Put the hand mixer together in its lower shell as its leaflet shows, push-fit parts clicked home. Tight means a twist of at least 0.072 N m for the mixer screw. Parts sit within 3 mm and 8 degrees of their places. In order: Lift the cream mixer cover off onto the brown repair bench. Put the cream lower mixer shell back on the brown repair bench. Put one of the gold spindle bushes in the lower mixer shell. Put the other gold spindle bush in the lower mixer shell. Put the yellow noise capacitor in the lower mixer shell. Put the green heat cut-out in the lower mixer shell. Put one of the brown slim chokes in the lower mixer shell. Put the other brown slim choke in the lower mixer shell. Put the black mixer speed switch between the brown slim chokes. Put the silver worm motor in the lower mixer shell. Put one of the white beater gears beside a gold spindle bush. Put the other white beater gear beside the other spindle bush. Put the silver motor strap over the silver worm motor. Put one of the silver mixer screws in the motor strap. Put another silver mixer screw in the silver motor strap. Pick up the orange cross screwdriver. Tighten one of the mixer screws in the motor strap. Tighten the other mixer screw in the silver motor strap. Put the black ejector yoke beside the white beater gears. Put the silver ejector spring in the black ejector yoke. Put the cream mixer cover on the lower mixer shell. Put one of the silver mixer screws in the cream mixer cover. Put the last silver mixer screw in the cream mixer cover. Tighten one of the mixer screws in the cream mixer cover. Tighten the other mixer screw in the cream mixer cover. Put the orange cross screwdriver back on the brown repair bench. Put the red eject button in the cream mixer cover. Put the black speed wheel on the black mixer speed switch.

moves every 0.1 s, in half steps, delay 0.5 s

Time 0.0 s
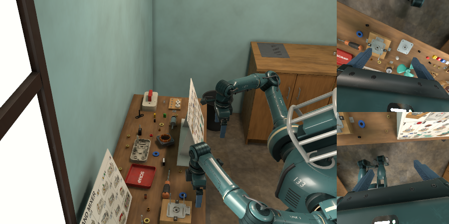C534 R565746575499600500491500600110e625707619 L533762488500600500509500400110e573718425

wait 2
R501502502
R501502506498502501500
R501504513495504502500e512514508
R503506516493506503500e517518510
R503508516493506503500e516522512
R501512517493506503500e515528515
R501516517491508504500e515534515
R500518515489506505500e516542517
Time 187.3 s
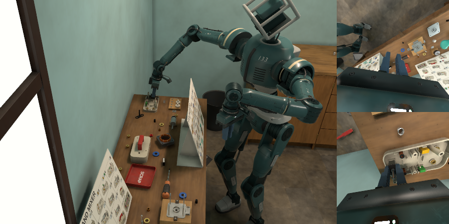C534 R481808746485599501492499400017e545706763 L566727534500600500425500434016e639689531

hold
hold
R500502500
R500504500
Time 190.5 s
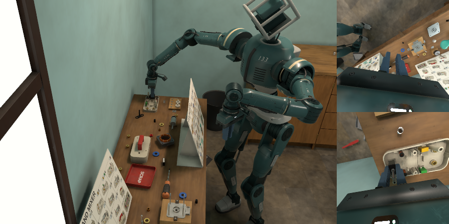C534 R480809746500600498493498400017e540710757 L566728534500600500425500434016e639689531

R500508500
R500512500
R500514500
R500514500
R502516499
hold
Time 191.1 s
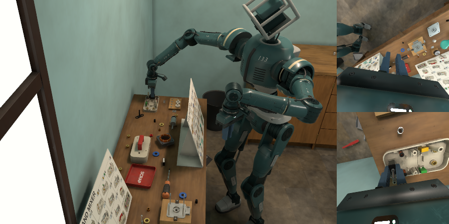C534 R480809746501600498493498400017e540710757 L566727534500600500425500434016e639689531

R500516500
hold
R502514499
R502516499
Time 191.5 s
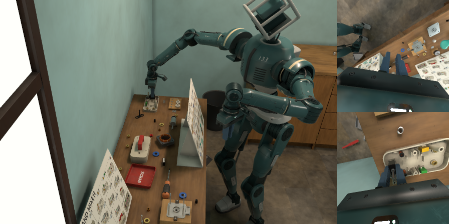C534 R480809746500600498492498400017e540711757 L567727534500600500425500434016e639689531

hold
hold
hold
hold
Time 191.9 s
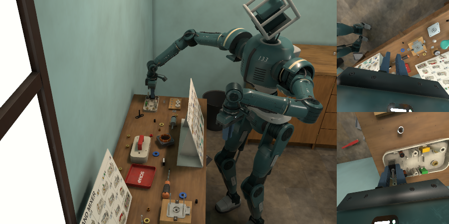C534 R480810746500600498492498400017e540711756 L567728534500600500425500434016e639689531

hold
R502510499
R502506499500500500510
R502504499500500500505
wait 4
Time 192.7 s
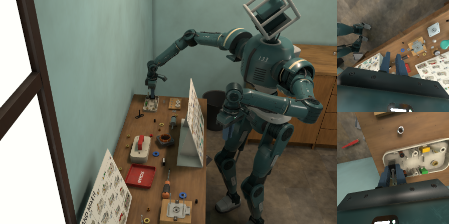C534 R480810746500600498492498400017e540711756 L567728534500600500425500434016e639689531

R500500500
R500488500
R500470500
R500448500
R500432496500498500500
R508426474500490500500
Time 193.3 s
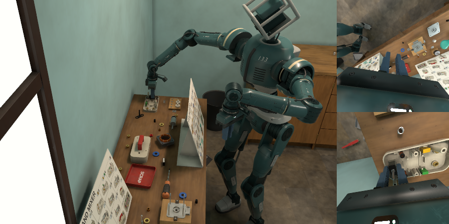C534 R481810746500600498492498400022e540711757 L566727534500600500425500434016e639689531

R519428450499480498500
R531448421499466498500
R539472400501454497500
R543488389502446499500
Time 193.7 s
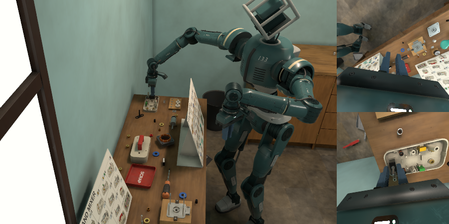C534 R481804746500600498493498400022e542708759 L566727534500600500425500434016e639689531

R544496387500440500500
R543498389499436498500
R543500389499434498500
R545504388499434498500e463510460
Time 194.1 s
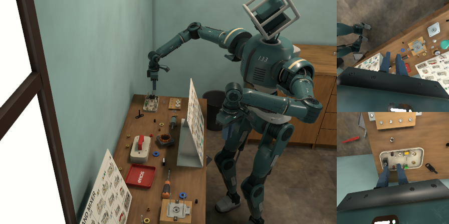C534 R485789735500600498509498400022e546702764 L566727534500600500425500434016e639689531

R545508388499434498500e458514449
R543512389500436500500e456518441
R544520391500440500500
R540528397498446501500
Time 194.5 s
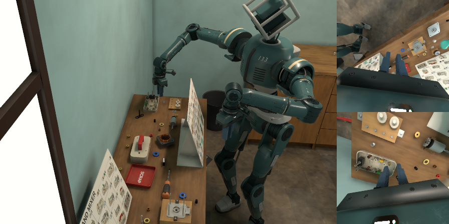C534 R494787711500600500552500414022e543704761 L566727534500600500425500434016e639689531

R538538411499454498500
R526548436499466498500
R515552460498478501500
R507540482498486501500
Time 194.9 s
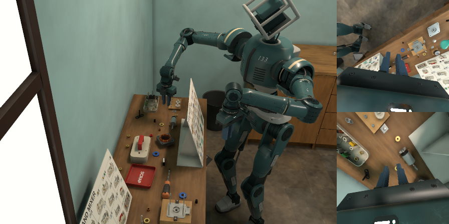C534 R505789686501600501587500450022e534707749 L566727534500600500425500434016e639688531

R504524494500492500500
R500514500
R500508500
hold
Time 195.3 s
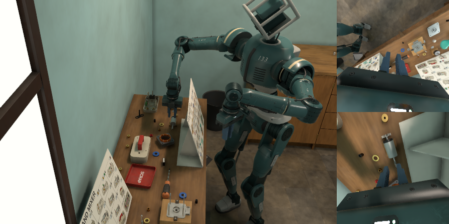C534 R512797667501600501599499484022e527714734 L566728534500600500425500434016e639688531

hold
hold
hold
hold
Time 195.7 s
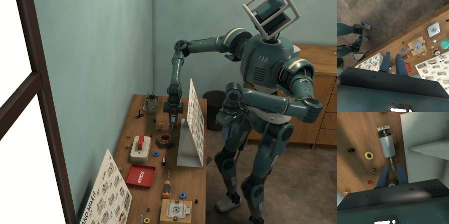C534 R513803664500600501600500491022e526717731 L566727534500600500425500434016e639688531

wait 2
R497512499498500501500
R496522500
R496526502
R498526501
R500524500
R500518500
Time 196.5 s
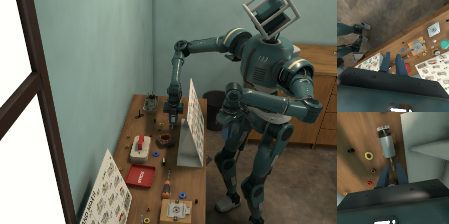C534 R513804664500600501600500491022e526718731 L566727534500600500425500434016e639688531

R500512500
R500508500500502500478
hold
hold
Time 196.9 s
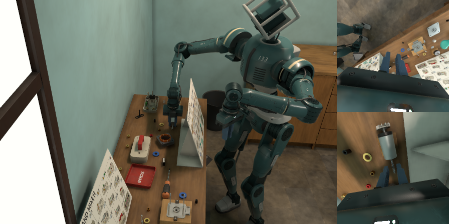C534 R513809664500600500600500490022e527720730 L566727534500600500425500434016e639688531

hold
hold
hold
hold
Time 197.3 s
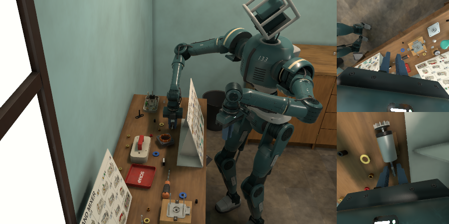C534 R513812664500600500599500490021e527722729 L566727534500600500425500434016e639688531

hold
R500484500e497488503
R498466501e495478509
R495446504
R491434515500498500500
R471434543
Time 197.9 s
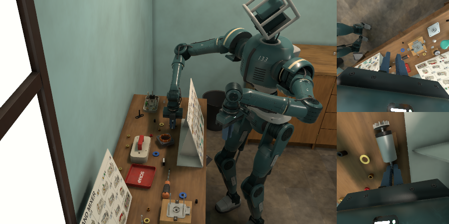C534 R513812664500600500599500490007e527722729 L566727534500600500425500434016e639688531

R453444571497500499500
R442462587497500499500
R435476596498498501500
R434488599498498501500
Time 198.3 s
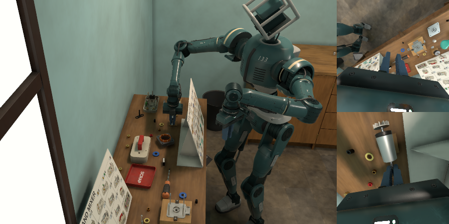C534 R512803665500600500599500490007e526718731 L566728534500600500425500434016e639689531

R433496601
R433504601500498500500
R435510601498498501500
R440524592
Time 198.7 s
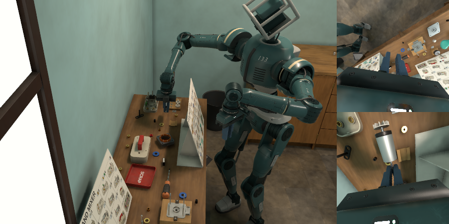C534 R501793681500600497600500491007e530710744 L566727534500600500425500434016e639689531

R451540576500500500500e493510490
R471556543e486516478
R489558514
R500546500
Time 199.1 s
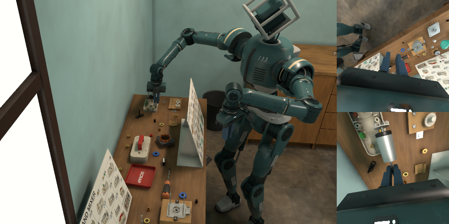C534 R486793704500600495600500492007e536707753 L566727534500600500425500434016e639689531

R502528499
R502514499
hold
R500500500
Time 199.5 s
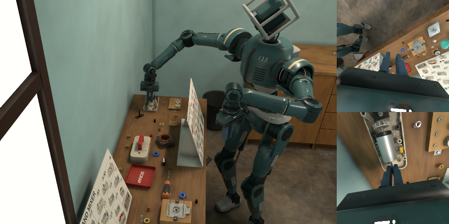C534 R477803717500600494600500492007e535710751 L566727534500600500425500434016e639689531

R500500500
hold
hold
hold
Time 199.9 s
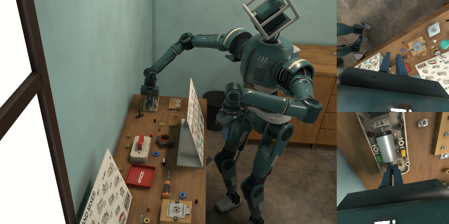C534 R477809717500600494600500492007e534713748 L566727534500600500425500434016e639689531

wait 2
R502500499500498500500
R504504500498498501500
R504508500
R503508501
R500508500
R500498500
hold
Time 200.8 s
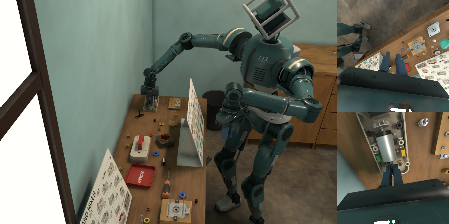C534 R478809717499600494600500493007e534713748 L566727534500600500425500434016e639689531

hold
hold
hold
hold
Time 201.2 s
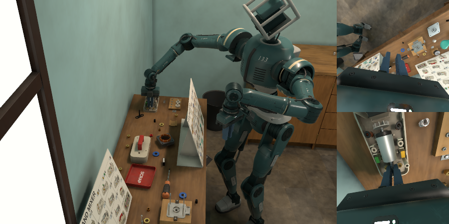C534 R478810717499600494600500493007e534714748 L567727534500600500425500434016e639689531

hold
R501498502501502502500
R502498504
hold
R500500504
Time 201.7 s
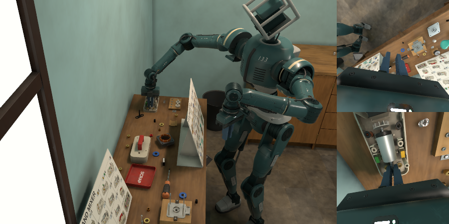C534 R478810717499600493600500493007e534714749 L566727534500600500425500434016e639689531

R500500504
R502500504502500499500
R501502502504500500500
R500504500506500499500
R499506498506500499500
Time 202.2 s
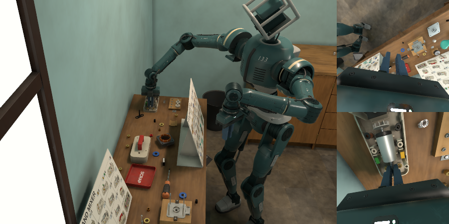C534 R478810717498600493600501492007e535713749 L566727534500600500425500434016e639689531

R499506498506500499500
R499506498
R499506498
R500506500
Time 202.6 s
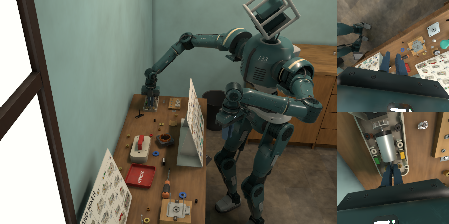C534 R478810718498600495600501492007e535714749 L566727534500600500425500434016e639689531

R500506500
R500506500500500500500
R500500500
hold
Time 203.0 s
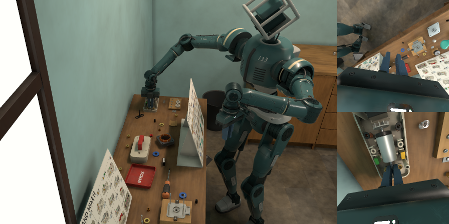C534 R478812718499600498600501492007e534715747 L566727534500600500425500434016e639689531

hold
hold
hold
hold
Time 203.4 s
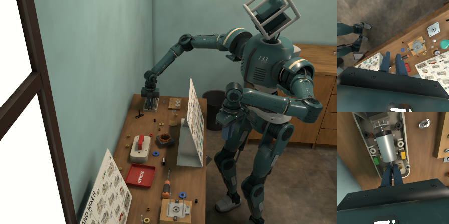C534 R478813718499600499600501492007e533715746 L567727534500600500425500434016e639689531

R500500500500500500510
R500500500500500500508
hold
hold
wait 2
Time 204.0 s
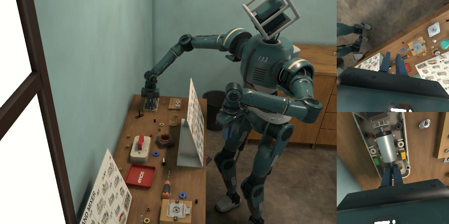C534 R478812718499600499600501492007e533715747 L566727534500600500425500434016e639689531

R500492500
R500478500
R498460496
R498442495
R490428476
R479422452501502497500
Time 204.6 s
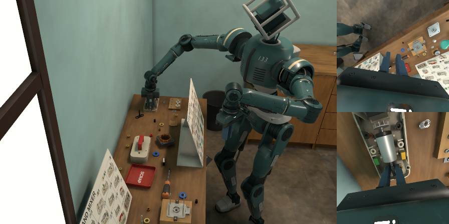C534 R478812718499600499600501492015e533715747 L566727534500600500425500434016e639689531

R474428435
R469442429502500499500
R473464440
R481484456
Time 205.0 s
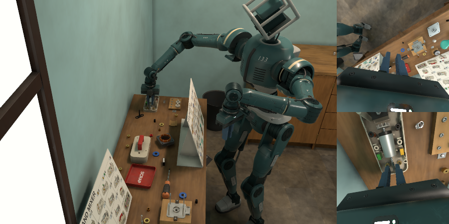C534 R478804717499600499600501492015e535711750 L566727534500600500425500434016e639689531

R490498476
hold
R499500498
R500500500
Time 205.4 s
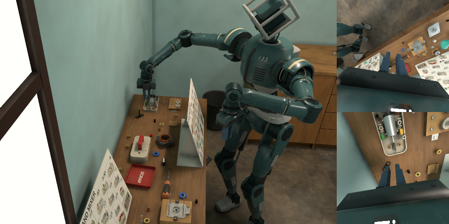C534 R473788704500600500600500492015e531708745 L566728534500600500425500434016e639689531

hold
B500500496
B501500485
B502499470
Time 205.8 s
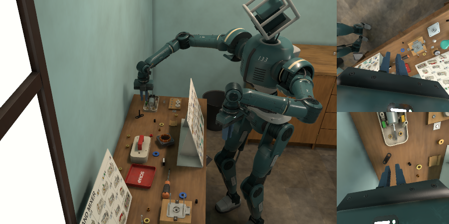C534 R470786698500600500600500492015e528708740 L566727534500600500425500434016e639689531

B502499456
B502498445
B503498436
B503498432
B503498432
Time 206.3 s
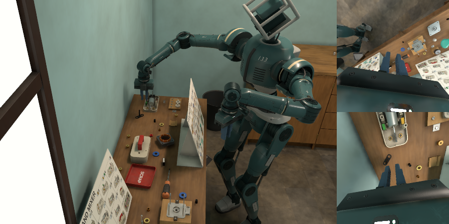C534 R471786701500600500599500490015e529708742 L564727535500600501424500435016e637689530

B503498436
B503499443
B503499453
B502499466
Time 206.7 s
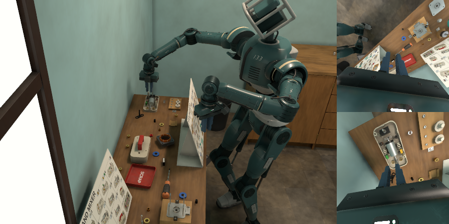C534 R478786728500600500596500474015e542708758 L543727549500600501414500449016e614689532

B501499481
hold
hold
hold
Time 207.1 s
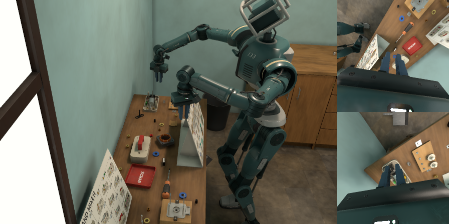C534 R492786758500600500589500455015e562708775 L521727570500600500406500467016e587689539

hold
hold
R504492489500498500500
R511486475500494500503
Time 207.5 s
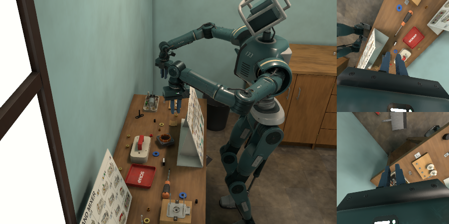C534 R499786768500600500586500449015e569708780 L514727578500600500404500473016e578689543

R521490458500488500500
R530500439500482500504
R537510420500474500500
R544516406499466498500
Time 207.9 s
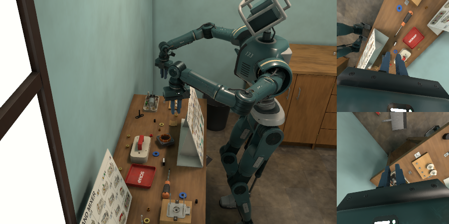C534 R499786767500600500586500449015e569708780 L514727578500600500404500473016e578689543

R550520399499460498500
R549524398500456500500
R546530401499458498500
R544534411499464498503e474516476
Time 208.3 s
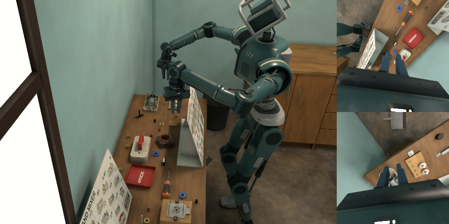C534 R503784758500600500590500457022e571707781 L514727578500600500404500473016e578689543

R533540431498474501500e476516476
R523542453498482501500
R513534475499490498500
R503524492500494500500
